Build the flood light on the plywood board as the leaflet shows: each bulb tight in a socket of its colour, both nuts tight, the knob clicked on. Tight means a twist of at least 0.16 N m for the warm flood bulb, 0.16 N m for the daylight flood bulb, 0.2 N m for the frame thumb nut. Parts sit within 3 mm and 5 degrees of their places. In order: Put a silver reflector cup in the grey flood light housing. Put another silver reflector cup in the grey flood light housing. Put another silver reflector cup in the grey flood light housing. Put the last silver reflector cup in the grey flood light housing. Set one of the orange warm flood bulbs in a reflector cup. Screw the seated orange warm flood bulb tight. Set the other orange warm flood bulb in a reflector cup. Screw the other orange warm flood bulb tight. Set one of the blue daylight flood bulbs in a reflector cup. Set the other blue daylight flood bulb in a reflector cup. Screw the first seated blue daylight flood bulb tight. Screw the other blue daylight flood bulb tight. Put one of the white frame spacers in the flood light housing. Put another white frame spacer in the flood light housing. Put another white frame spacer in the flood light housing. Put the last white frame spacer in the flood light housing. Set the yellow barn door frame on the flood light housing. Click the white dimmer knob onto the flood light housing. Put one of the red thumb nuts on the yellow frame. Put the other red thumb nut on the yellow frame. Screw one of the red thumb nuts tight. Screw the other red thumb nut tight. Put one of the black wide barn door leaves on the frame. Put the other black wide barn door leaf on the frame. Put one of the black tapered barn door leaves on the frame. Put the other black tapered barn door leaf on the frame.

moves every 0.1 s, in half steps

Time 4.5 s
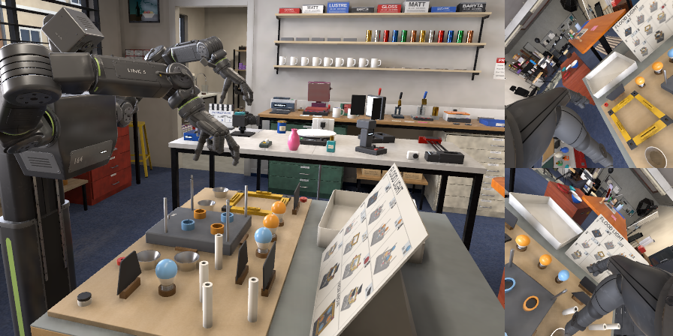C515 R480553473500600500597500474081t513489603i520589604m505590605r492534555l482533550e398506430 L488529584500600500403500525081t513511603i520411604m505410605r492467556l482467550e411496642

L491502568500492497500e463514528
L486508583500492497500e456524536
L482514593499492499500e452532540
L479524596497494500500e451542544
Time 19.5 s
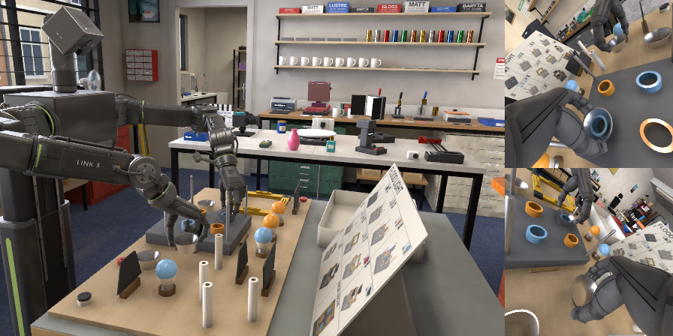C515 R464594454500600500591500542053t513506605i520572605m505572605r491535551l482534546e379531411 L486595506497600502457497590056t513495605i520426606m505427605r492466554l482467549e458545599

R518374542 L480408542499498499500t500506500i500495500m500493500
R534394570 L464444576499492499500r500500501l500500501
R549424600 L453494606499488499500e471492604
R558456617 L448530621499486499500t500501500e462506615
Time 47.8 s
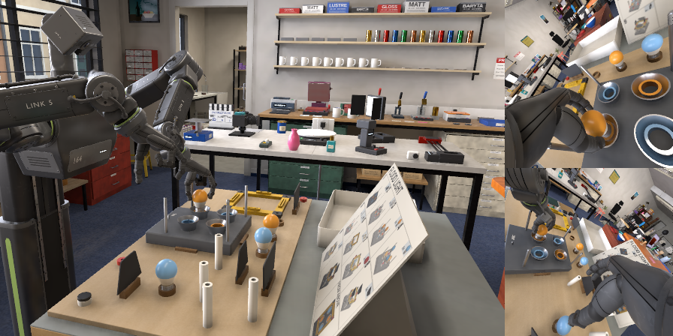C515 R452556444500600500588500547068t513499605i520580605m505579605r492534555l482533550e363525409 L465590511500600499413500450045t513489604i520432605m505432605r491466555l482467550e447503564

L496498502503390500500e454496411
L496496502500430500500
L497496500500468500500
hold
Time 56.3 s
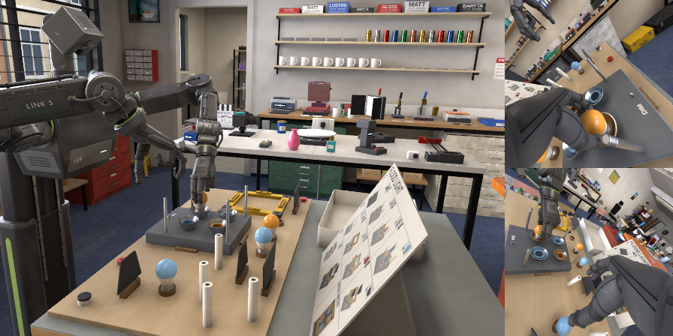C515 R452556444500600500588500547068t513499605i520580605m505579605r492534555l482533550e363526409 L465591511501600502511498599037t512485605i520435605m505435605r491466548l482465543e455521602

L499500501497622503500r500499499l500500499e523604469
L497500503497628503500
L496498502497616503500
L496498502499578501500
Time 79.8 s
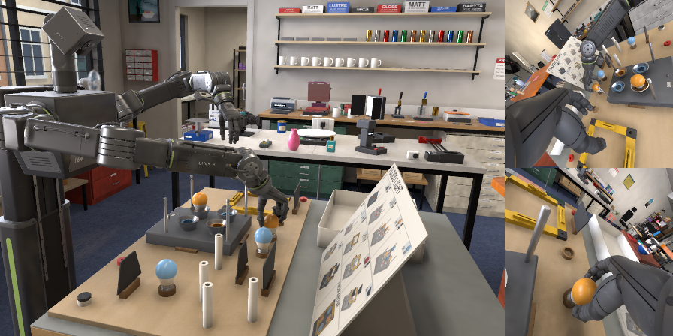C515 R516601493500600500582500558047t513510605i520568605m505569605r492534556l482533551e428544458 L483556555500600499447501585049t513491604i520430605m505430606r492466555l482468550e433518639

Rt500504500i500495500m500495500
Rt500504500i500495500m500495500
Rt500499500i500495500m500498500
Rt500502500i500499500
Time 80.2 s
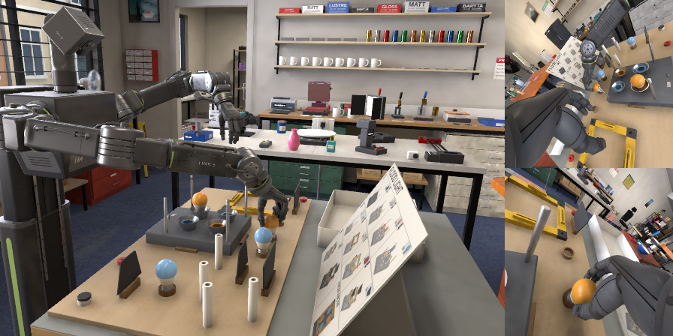C515 R516601493500600500582500558041t513511605i520564605m505565605r492534556l482533551e428544458 L483556555500600499447501585049t513491604i520430605m505430606r492466555l482468550e433518639

Rt500509499i500497500m500497499r500500498l500500498
Rt501516497i499495499m500494498
R496494499t501516497i499494499m500493498r500500497l501500498
R496488499t501516497i499491498m500491498l501500498
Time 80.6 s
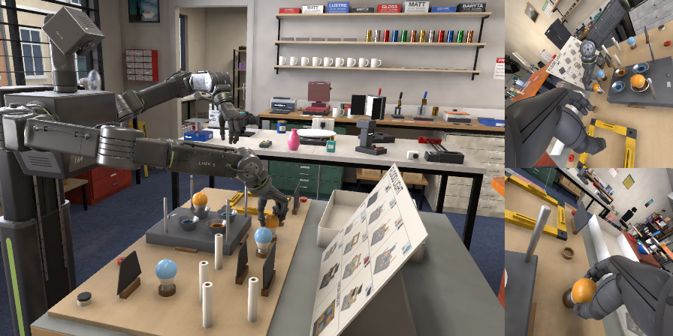C515 R516601493500600500582500558038t513514604i520564605m505564605r492534554l482533549e428544458 L483556555500600499447501585049t513491604i520430605m505430606r492466555l482468550e433518639

R496474499r500500498
R496460499r500500498l501500498
R480448495500488500500r500500498l500500498e495472482
R454442490500466500500e483474460
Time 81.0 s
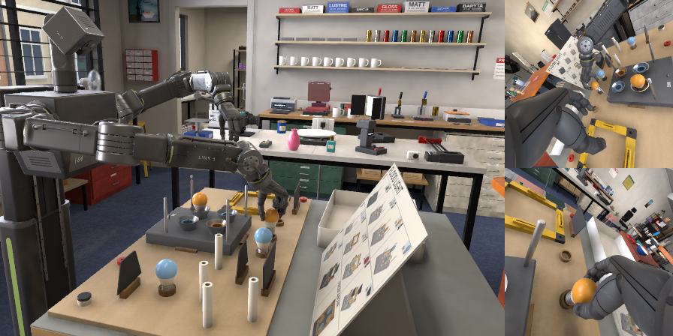C515 R516596493500600500581500559037t513514604i520563605m505563605r492534551l483533546e427541456 L483556555500600499447501585049t513491604i520430605m505430606r492466555l482468550e433518639

R429444486500446500500r500500498l500500498e472478442
R414448480500432500500e470488439
R407452479501428501500r499500498l500501498
R406452478501426501500
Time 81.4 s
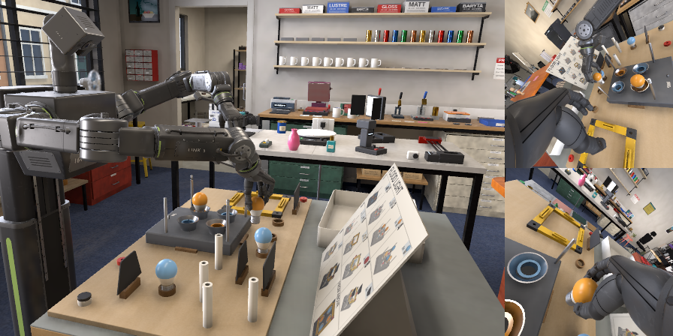C515 R504588491501600499557500582037t513514604i520563605m505563605r492534549l483533545e422538446 L483556555500600499447501585049t513491604i520430605m505430606r492466555l482468550e433518639

R406454481501426501500
R407454479501426501500r500501499l500501499
R409466481500428503500e481492474
R414484480500430503500e479490478
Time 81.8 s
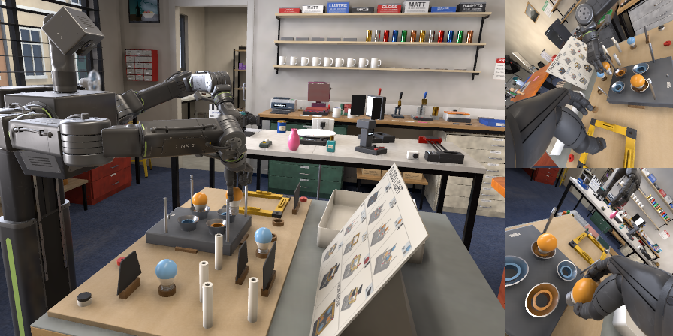C515 R489580487501600500519500598037t513514604i520563605m505563605r492535548l482534543e417537438 L483556555500600499447501585049t513491604i520430605m505430606r492466555l482468550e433518639

R430508484500444503500e488492486
R453528489500462503500r500501499l500501500
R474536495
R487532499
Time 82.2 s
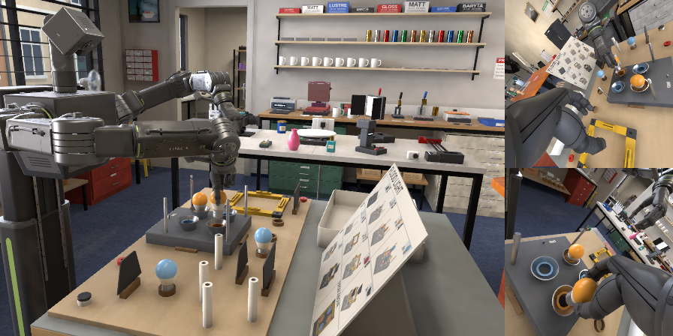C515 R480583485500600499494501600037t513514604i520563605m505563605r492535547l482535543e415537435 L483556555500600499447500585049t513491604i520430605m505430606r492466555l482468550e433518639

R493520499
hold
hold
R497500500
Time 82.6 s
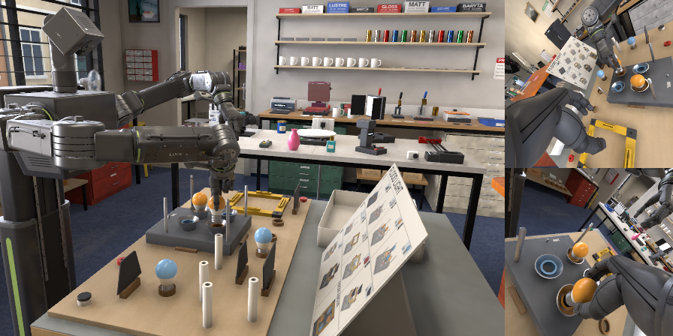C515 R479586485500600499493501600037t513514604i520563605m505563605r492536547l482535543e415538435 L483556555500600499447500585049t513491604i520430605m505430606r492466555l482468550e433518639

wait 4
R499500499
hold
hold
R499498501
hold
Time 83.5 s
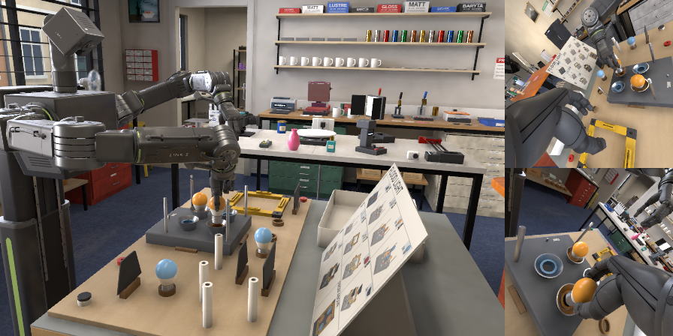C515 R480586485500600499493501600037t513514604i520563605m505563605r492536547l482535543e415539436 L483556555500600499447500585049t513491604i520430605m505430606r492466555l482468550e433518639

hold
hold
R497502500501500499500
R497506500503500497500
R497510500504500496500
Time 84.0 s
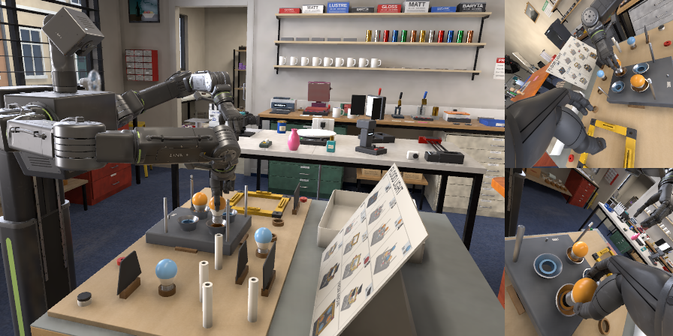C515 R480587485500600500493500600037t513514604i520563605m505563605r492536547l482535543e415539435 L483556555500600499447500585049t513491604i520430605m505430606r492466555l482468550e433518639

R497512500
R496512499503500497500
R496514499
R497512500
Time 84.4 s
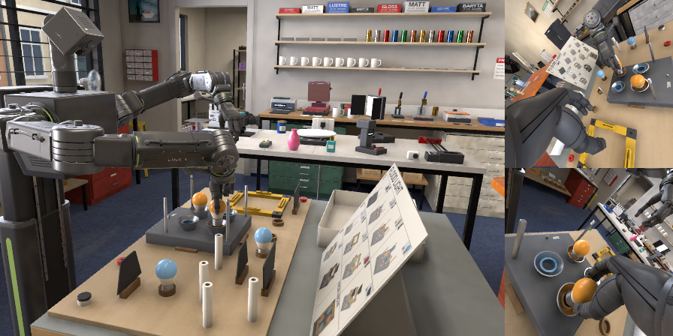C515 R480589485502600502493498600037t513514604i520563605m505563605r492536547l482535543e415541435 L483556555500600499447500585049t513491604i520430605m505430606r492466555l482468550e433518639

R497512500
hold
R497504500
hold
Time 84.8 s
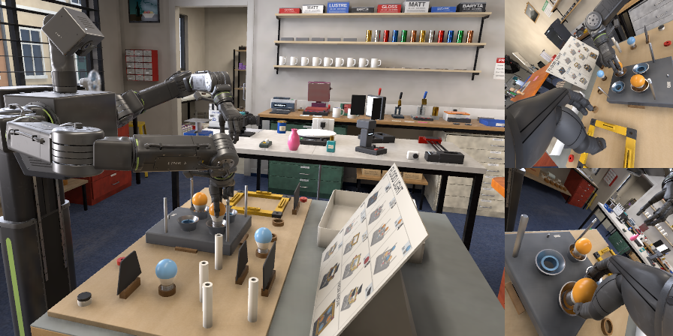C515 R480591485502600502493498600037t513513604i520562605m505563605r492536547l482535543e415541435 L483556554500600499447500585049t513491604i520430605m505430606r492466555l482468550e433518639

hold
hold
R497500500500524500500
R497500500500554500500e473488467
R499500499500588500500
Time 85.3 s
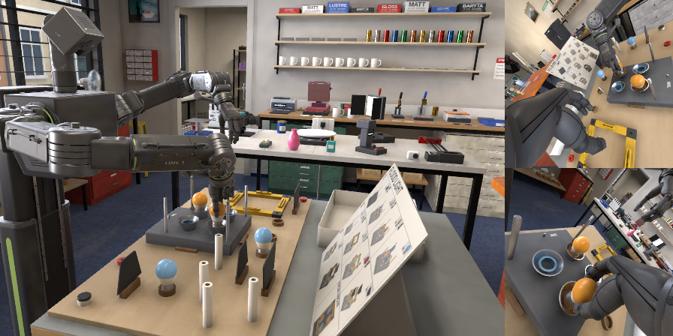C515 R480591485502600501499499600037t513513604i520562605m505563605r492536547l482535543e413541432 L483556554500600499447500585049t513491604i520430605m505430606r492466555l482468550e433518639

R499500499500612500500e452450455
R499500499501620499500
R499500499503620497500
R497500497503616497500
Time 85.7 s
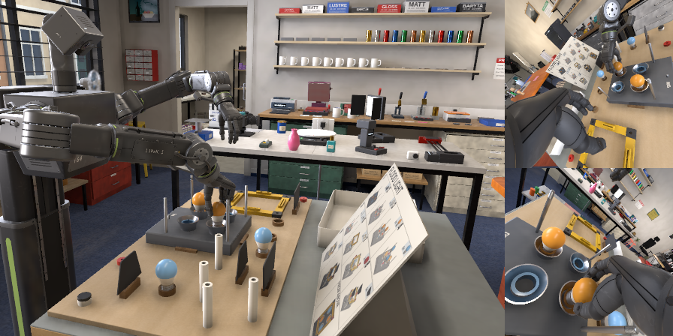C515 R480591485502600498564500577037t513514604i520562605m505563605r492536547l482535543e406531426 L483556555500600499447501585049t513491604i520430605m505430606r492466555l482468550e433518639

R496502499501612499500e499448510
R497500497501614499500
R497500497501622499500
R498500496500630497500t503514498m500491498r500501500
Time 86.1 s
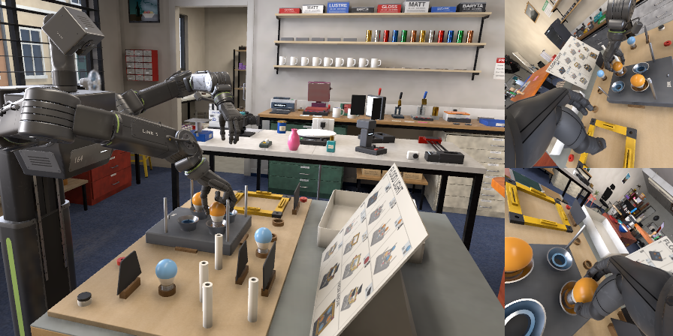C515 R480591485500600498598500522037t512514604i521563605m505564605r492536547l482535543e406524428 L483556555500600499447500585049t513491604i520430605m505430606r492466555l482468550e433518639

R497500497500634497500e559484566
R496500499499636499500e569450599
R496500499499636499500e571422632
R494500497497636500500e563416652
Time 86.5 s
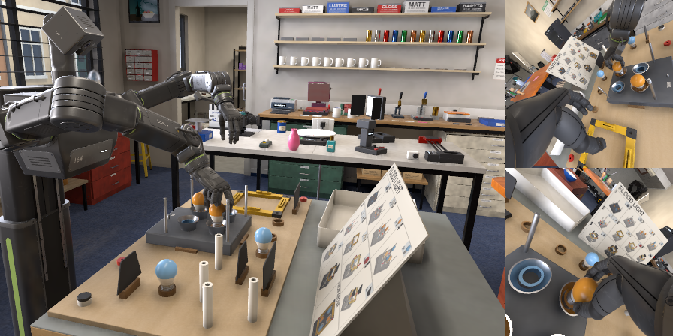C515 R480591485500600499586500448037t514514604i521563605m506563605r492536547l482535543e416518442 L483556554500600500447500585049t513491604i520430605m505430606r492466555l482468550e433518639

R494500497494636500500e555436658
R494500497496620502500e542458643
R496498499497582500500
Rt499515498
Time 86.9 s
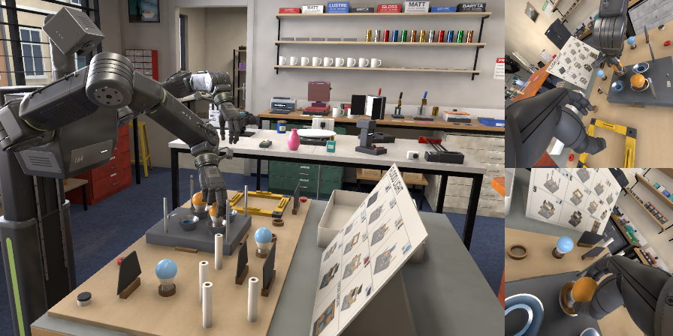C515 R480591485498600498534499406037t515514604i521563605m506563605r492536547l482535543e423509464 L483556555500600499447501585049t513491604i520430605m505430606r492466555l482468550e433518639

hold
hold
hold
R494500500499498501500t499514498i499494499m500494498
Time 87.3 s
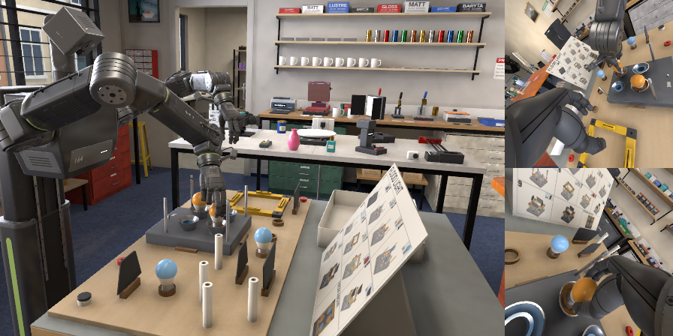C515 R480591485499600498528499404037t514513605i521563605m506563605r492536547l482535543e423508466 L483556555500600499447500585049t513491604i520430605m505430606r492466555l482468550e433518639

R496500499499490501500t500505499i499497499m500497499
R496500499500456500500t500499500i500501500m500500499
R496498499500418500500t500498500m500501500
R496498499501390499500t499498500i500502500m500502500e463492414
